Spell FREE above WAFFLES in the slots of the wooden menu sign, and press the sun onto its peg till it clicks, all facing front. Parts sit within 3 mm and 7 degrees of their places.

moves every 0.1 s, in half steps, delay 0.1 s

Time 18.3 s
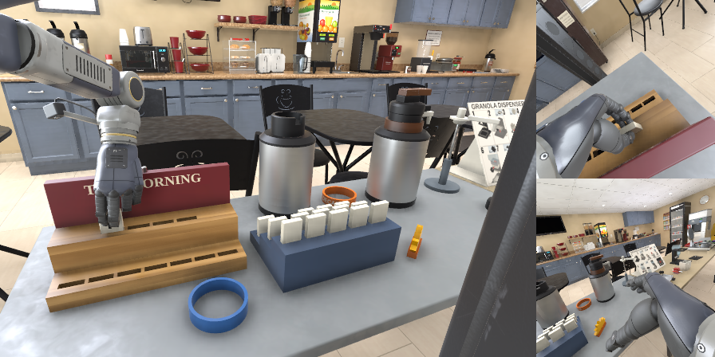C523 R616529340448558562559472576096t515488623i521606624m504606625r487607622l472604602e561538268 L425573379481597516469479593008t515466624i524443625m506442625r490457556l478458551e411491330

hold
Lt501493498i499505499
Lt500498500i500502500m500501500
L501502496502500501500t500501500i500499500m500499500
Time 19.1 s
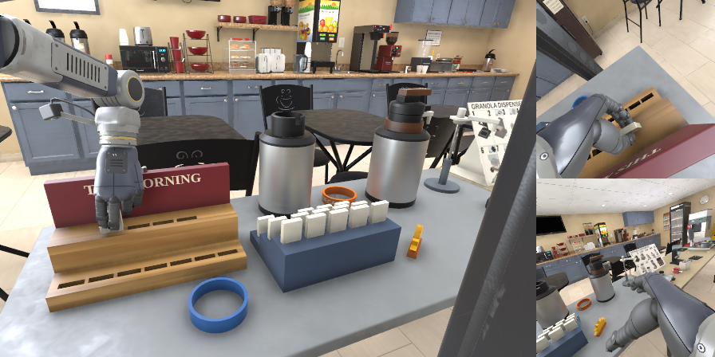C523 R616529340448558562559472576096t515488623i521606624m504606625r487607622l472604602e561538268 L425573379477594526470467590014t515469624i524440626m506440625r490457556l478458551e410490325

L506438500500490500500t500506500r500501504l500501503
L512422502500478500500r500502507l501502506
L534426507500462500500l500500504e496478505
L557440509500446500500r500500504e502490518
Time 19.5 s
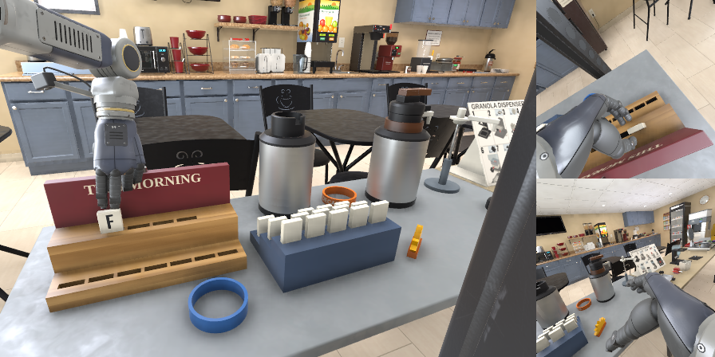C523 R616529340448558562559472576096t515488623i521606624m504606625r487607622l472604602e561538268 L427559379473593525460466585029t515476624i524431626m506432625r490459561l478460555e408485323

L570466512500440500500r500500502l500500502e507508522
L572488513500440500500r500500502e510520523
L570500514500438500500e510522519
L566506512501438498500r500500502l501500501e510522514
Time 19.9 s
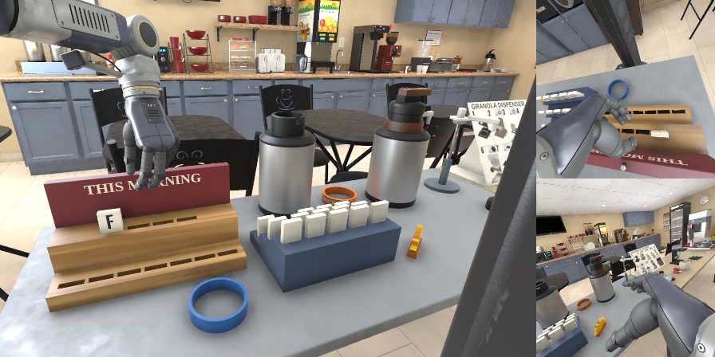C523 R616529340448558562559472576096t515488623i521606624m504606625r487607622l472604602e561539268 L441553382466593510427466559030t515476624i524431626m506431625r490459565l478460558e409486328

L562510511501440498500
L558510509501440498500
L556510511502438501500l500501501
L556510511502438501500
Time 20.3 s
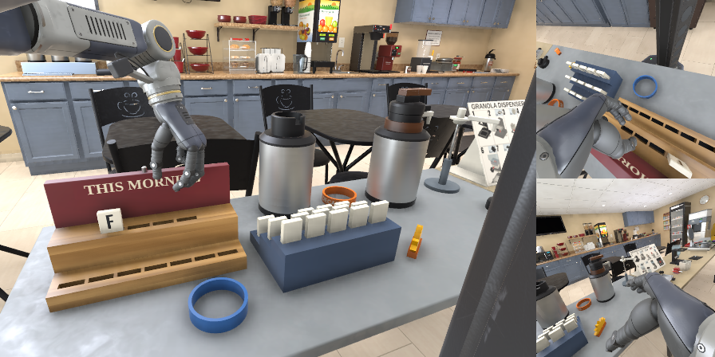C523 R616529340448558562559472576096t515488623i521606624m504606625r487607622l472604602e561539268 L455555384466594494408467519030t515476624i524431626m506431625r490459566l479460559e411492330

L554510510501440498500e506518500
L552510509501440498500
L553510507502440501500
L552508509502440501500
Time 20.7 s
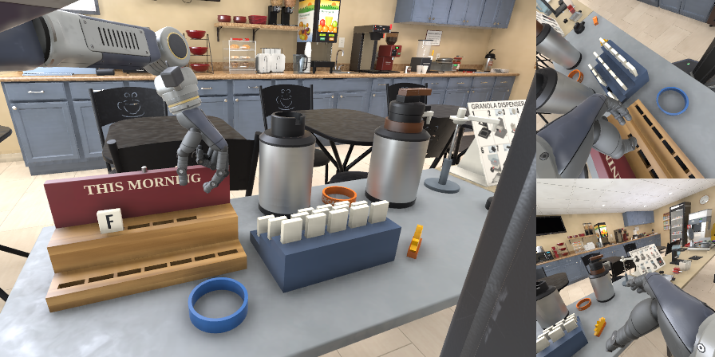C523 R616529340448558562559472576096t515488623i521606624m504606625r487607622l472604602e561539268 L467558386472594479409467476030t515476624i524431626m506431625r490459566l478461560e413496331

L550508509503438499500
L550510509503438499500
L553510507500438500500e512520507
L555510508500438500500e516520515
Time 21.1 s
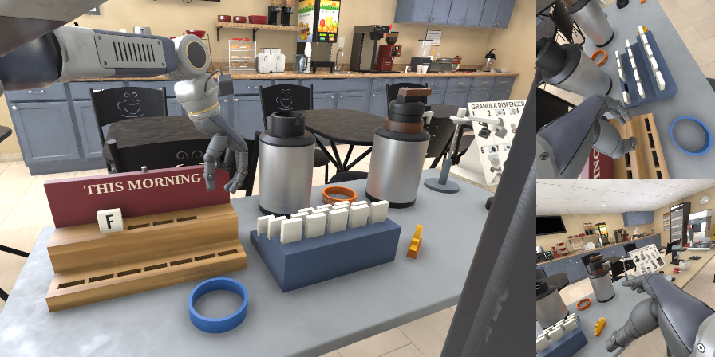C523 R616529340448558562559472576096t515488623i521606624m504606625r487607622l472604602e561539268 L478560388485594470429468437030t515476624i524431626m506431625r490459566l478461560e416502330

L555510508502440501500
L555510508503440499500
L557510507503438499500
L559512508502438501500
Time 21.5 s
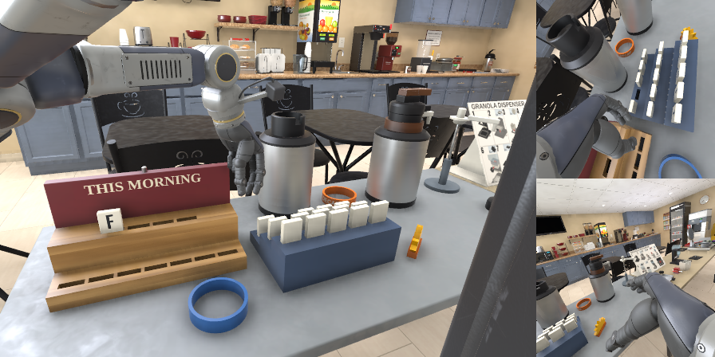C523 R616529340448558562559472576096t515488623i521606624m504606625r487607622l472604602e561539268 L491563391500594466464469412030t515476624i524431626m506431625r490459566l478461560e420508334

L563512509502438501500
L567514509500438500500e558540539
L572520508500440500500
L571526510502444501500
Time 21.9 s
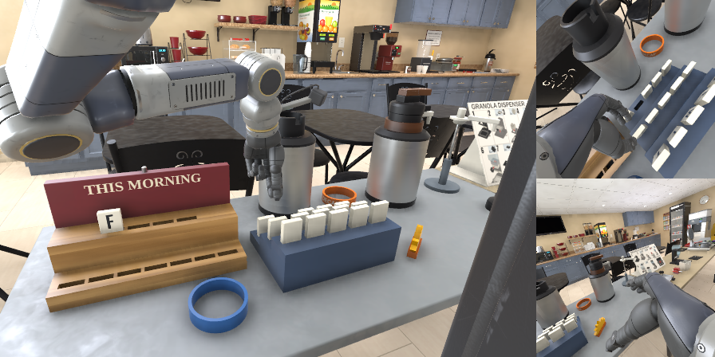C523 R616529340448558562559472576096t515488623i521606624m504606625r487607622l472604602e561539268 L506566393515594470508469405030t515476624i524431626m506431625r490459566l478461560e431517341

L555532506502456501500
L533532502502470501500
L515520499502484501500
hold
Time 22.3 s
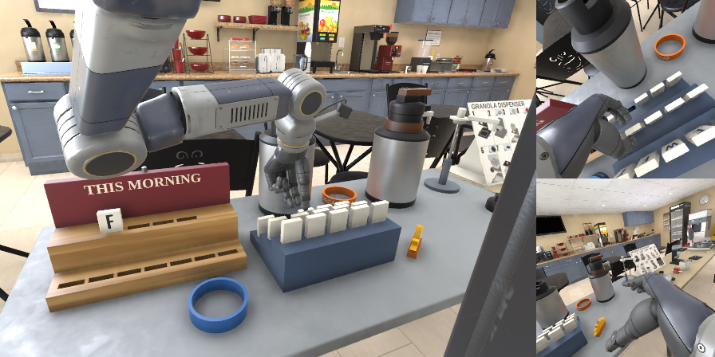C523 R616529340448558562559472576096t515488623i521606624m504606625r487607622l472604602e561539268 L517573395522595476535469411030t515476624i524431626m506431625r490459566l478461560e445525346

hold
hold
hold
hold
L499516497t500495500i500506500m500504501
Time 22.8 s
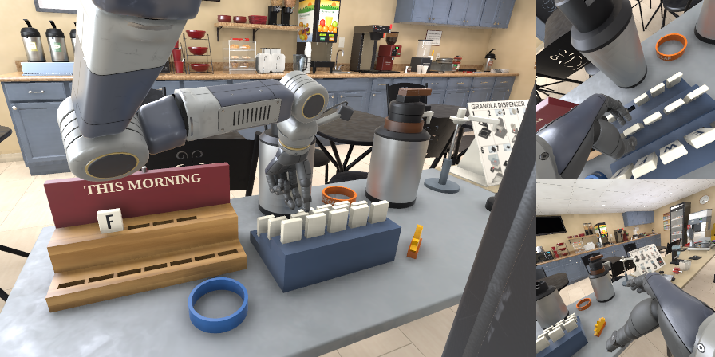C523 R616529340448558562559472576096t515488623i521606624m504606625r487607622l472604602e561539268 L517573395522595477536470412030t515476624i524431626m506431625r490459566l478461560e446525346

L499532497499500497500e499504491
L499534497t500495500i500506500m500505500
L499528497t500495500i500506500m500506500
L501520498t500496500i500506500m500506500
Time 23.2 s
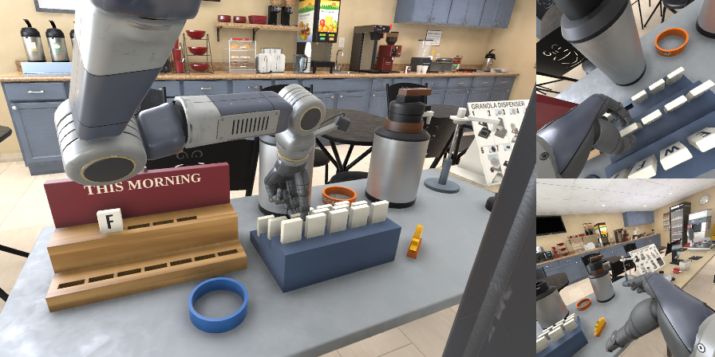C523 R616529340448558562559472576096t515488623i521606624m504606625r487607622l472604602e561538268 L517579395523594476535469412019t515471624i524437626m506436626r490459566l478461560e446526344

L500512500t500496500i500506500m500505500
Lt500495500i500507500m500506500
Lt499500500i500503500m500506500
Lt500497499i499503499m500501499
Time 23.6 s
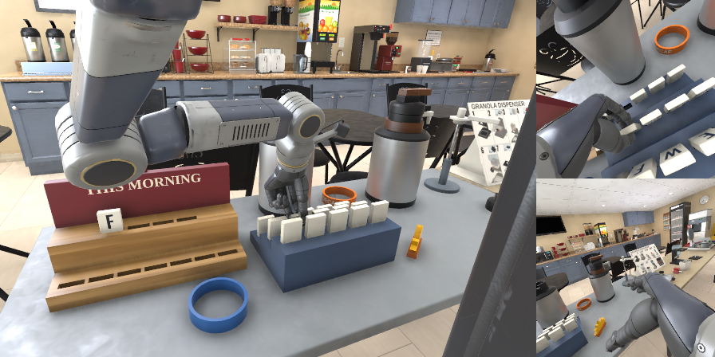C523 R616529340448558562559472576096t515488623i521606624m504606625r487607622l472604602e561538268 L517582395523594476535469412010t515468625i524443626m506442626r490459566l478461560e446527343

L499498497t500491497i499503498m500502498r500500498l501499499
L500488496t501486496i499505498m500503497r500500497l501499497
L501474496t501487496m500505497
L501454498500502500500i499507497r500500497l501500497
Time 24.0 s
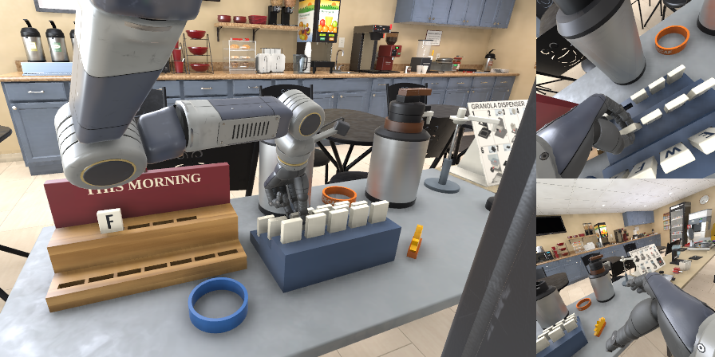C523 R616529340448558562559472576096t515488623i521606624m504606625r487607622l472604602e561538268 L517580395523594476536469412009t515467624i524443626m506442625r490459564l479460558e446527343

L498434499500510500500i498508497m499506498r500500497l501500498e489478524
L496420499503532499500l500500498e473464526
L488416498503552499500r500500497l500500498e460454521
L472430496501560496500e447454503
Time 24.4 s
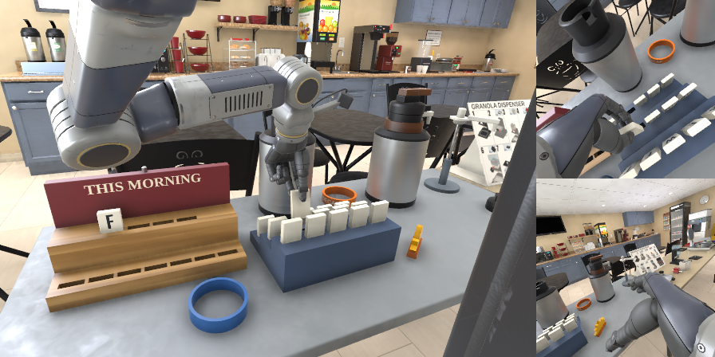C523 R616529340448558562559472576096t515488623i521606624m504606625r487607622l472604602e561539268 L516565395519595474520470407008t515466624i524443626m506443625r490460561l479460555e443522347

L457448494500560496500r500499497l500499498
L448466491500560496500
L444482489500562496500r500499497l500499498
L444492489500562496500
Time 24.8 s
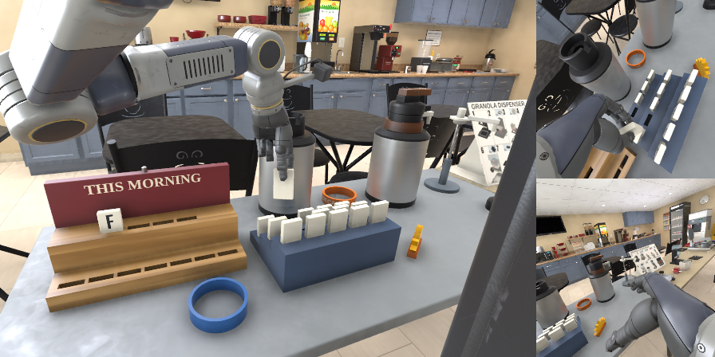C523 R616529340448558562559472576096t515488623i521606624m504606625r487607622l472604602e561539268 L506555393508594468476470408008t515466624i523443626m506443625r490459558l478459553e431514345

L448496491500562496500e463472473
L450500490499562497500r500499499l500499499e471472480
L450504490499562497500e478478485
L450504490500562496500
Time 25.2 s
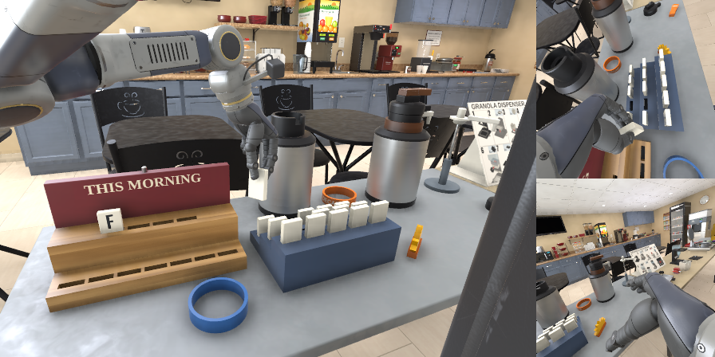C523 R616529340448558562559472576096t515488623i521606624m504606625r487607622l472604602e561539268 L494555391495594467436471429008t515466624i523443626m506443625r490458557l478459551e422508339

L451504488499562497500
L453504488497562497500
L452504490497562497500
L453504488498562499500
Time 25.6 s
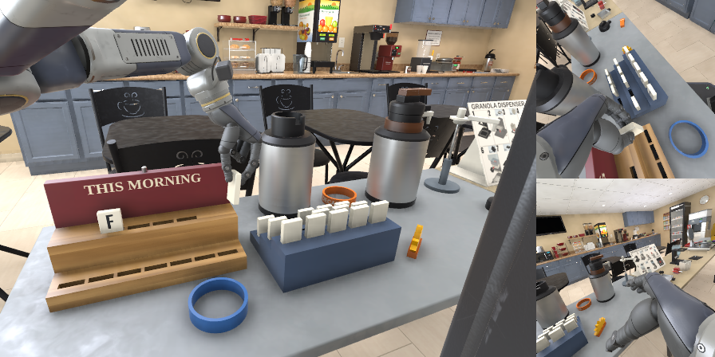C523 R616529340448558562559472576096t515488623i521606624m504606625r487607622l472604602e561539268 L482556389483594470410473466008t515466624i523443626m506443625r490458556l478458551e420505337

L453504488498562499500e497478518
L451502488496562499500e497476518
L451502488496562499500e499478519
L449504487496562499500
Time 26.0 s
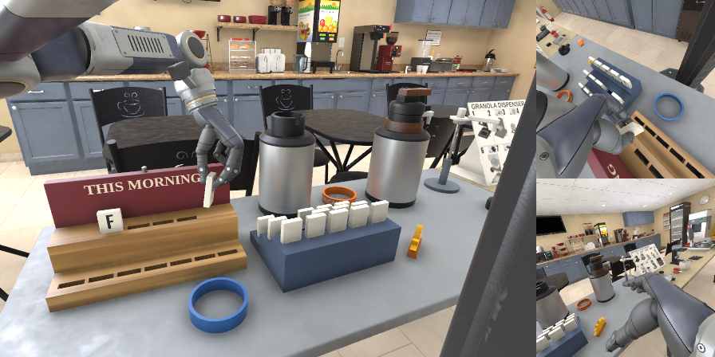C523 R616529340448558562559472576096t515488623i521606624m504606625r487607622l472604602e561539268 L471557387472594479404474511008t515466624i523443626m506443625r490458556l478458551e419500340

L449504487496562500500
L447504486497562501500
L443504487497562501500e495478507
L439506485496562500500e492474503
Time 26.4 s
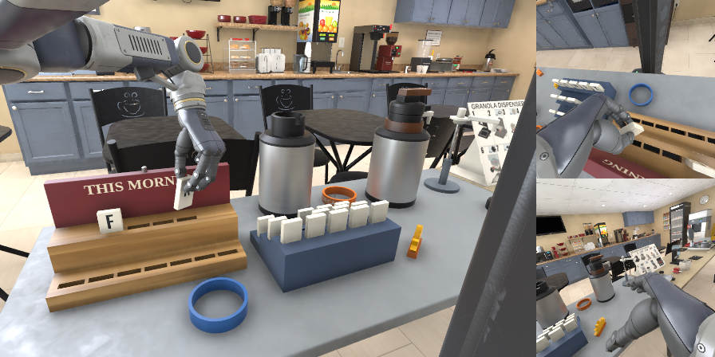C523 R616529340448558562559472576096t515488623i521606624m504606625r487607622l472604602e561539268 L459558385465594492420475554008t515466624i523443626m506443625r490458556l478458551e419497343

L435508486497560501500e490474498
L430512486497560503500
L430518488497556503500
L447524493497544501500
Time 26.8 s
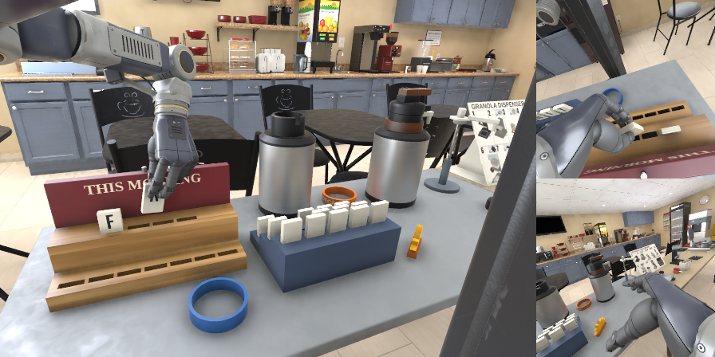C523 R616529340448558562559472576096t515488623i521606624m504606625r487607622l472604602e561538268 L444561383464593506453476585008t515466624i523443626m506443625r490458556l478458551e416491342

L468524499499528502500
L487516501499514502500
hold
hold
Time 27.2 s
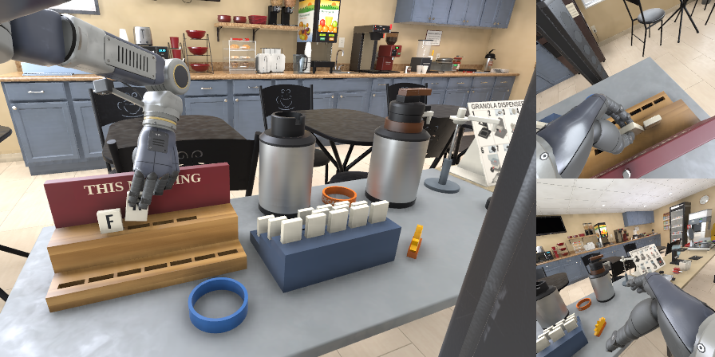C523 R616529340448558562559472576096t515488623i521606624m504606625r487607622l472604602e561538268 L437566383465593512469476592008t515466624i523443626m506443625r490458556l478458551e416491341

hold
L503500497506502507500
L504504495510504514500
L502506494511504517500
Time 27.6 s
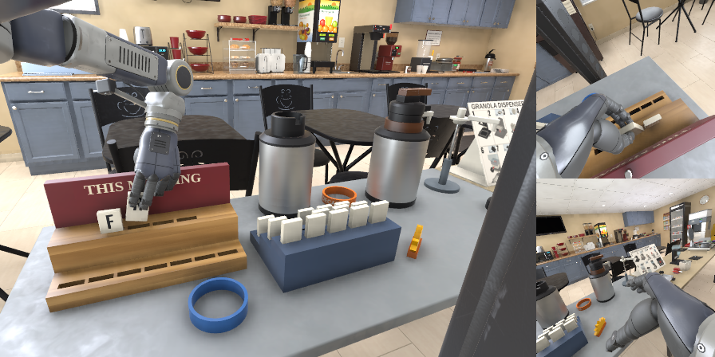C523 R616529340448558562559472576096t515488623i521606624m504606625r487607622l472604602e561538268 L438566383461591515471473592008t515466624i523443626m506443625r490458556l478458551e416491341

L502506494509504516500
L501506496505502510500
L501506496
L501506498
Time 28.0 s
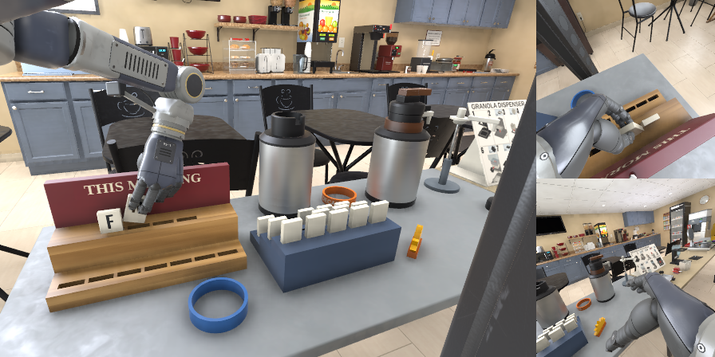C523 R616529340448558562559472576096t515488623i521606624m504606625r487607622l472604602e561538268 L437567383453586520476466591008t515466624i523443626m506443625r490458556l478458551e416491342

L501506498
L503506499
L504506500
L506506500
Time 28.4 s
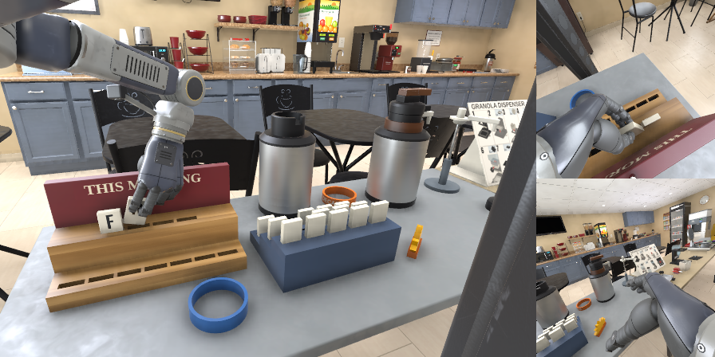C523 R616529340448558562559472576096t515488623i521606624m504606625r487607622l472604602e561538268 L438568383453586520476466591007t515466624i523443626m506443625r490458556l478458551e416492342

L506506502
L500508500502502494500
L496510500504502489500e489498483
L490512498506500483500e485498473
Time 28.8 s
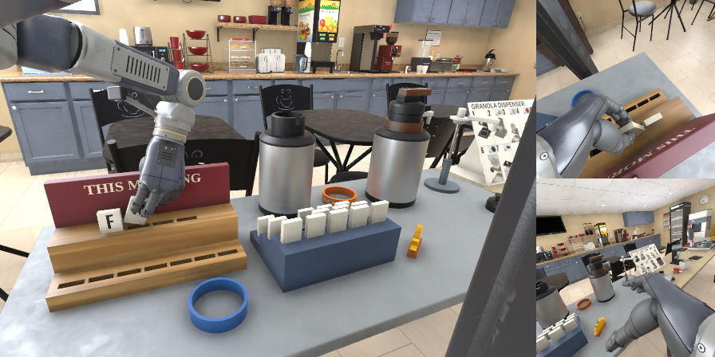C523 R616529340447558562559472576096t515488623i521606624m504606625r487607622l472604602e561538268 L438569383456587521476466591007t516467624i523444625m506444625r490458556l478458551e416492342

L486514497505500481500
L486514497503502482500
L491516501502502484500
L495514502499500491500
